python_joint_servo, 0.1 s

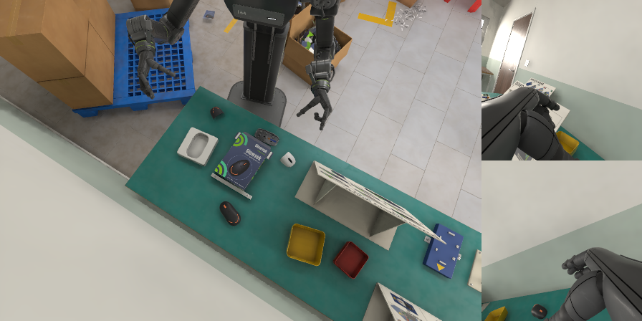R joints 11 34 13 127 59 -64 67, 511 -227 1133, 36 86 -36, 92 -38 3, 81, tips 13 -10 103, 18 89 104, 3 90 105, -11 90 102, -24 88 86. L joints -15 16 9 141 -4 -44 81, 473 277 1064, 85 -38 -36, -50 -79 -35, 61, tips 13 10 103, 13 -89 104, 5 -38 69, -10 -34 64, -18 -33 67. Torso joints 764. Base. Camera 889 151 1776, -29 -9 -95, -27 96 -1
right.servo_j([0.191, 0.586, 0.220, 2.225, 1.031, -1.123, 1.164])
right.gripper.move(0.081)
right.move_thumb(0.013, -0.010, 0.103)
right.move_index(0.018, 0.089, 0.104)
right.move_middle(0.003, 0.090, 0.105)
right.move_ring(-0.011, 0.090, 0.102)
right.move_little(-0.024, 0.088, 0.086)
left.servo_j([-0.260, 0.273, 0.165, 2.467, -0.076, -0.774, 1.411])
left.gripper.move(0.061)
left.move_thumb(0.013, 0.010, 0.103)
left.move_index(0.013, -0.089, 0.104)
left.move_middle(0.005, -0.038, 0.069)
left.move_ring(-0.010, -0.034, 0.064)
left.move_little(-0.018, -0.033, 0.067)
torso.move(0.764)
base.move(0.000, 0.000, 0.000)

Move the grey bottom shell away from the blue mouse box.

right.servo_j([0.193, 0.586, 0.220, 2.224, 1.031, -1.124, 1.165])
left.move_index(0.012, -0.089, 0.104)
left.move_middle(0.005, -0.036, 0.063)
left.move_ring(-0.009, -0.034, 0.056)
left.move_little(-0.018, -0.034, 0.052)
